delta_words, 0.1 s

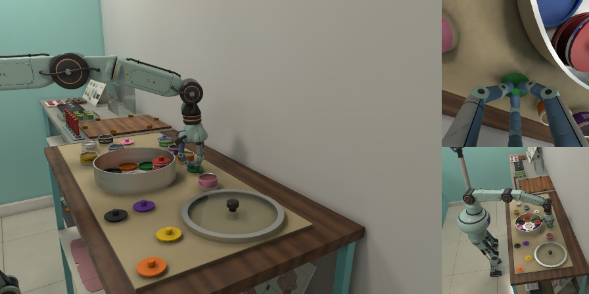R -83 411 1101, 4 100 6, -49 -3 87, 10, tips 0 -12 146, 11 7 146, -12 7 146. Base. Camera 444, 0 30 95, 100 -1 0

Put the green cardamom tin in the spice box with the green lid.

R right 0 close 10t500512493i485491490m515491491
